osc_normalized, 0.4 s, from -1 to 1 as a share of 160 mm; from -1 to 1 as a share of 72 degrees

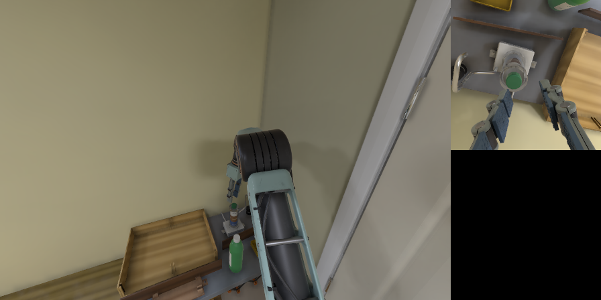R 602 -11 245, 3 12 -99, -69 72 6, 42. Base. Camera 12 121 741, 91 -14 -38, -15 -99 0

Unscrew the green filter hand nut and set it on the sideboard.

[0.079, -0.078, -0.075, -0.083, 0.024, -0.003, 0.39, 0.000, 0.000, 0.000]
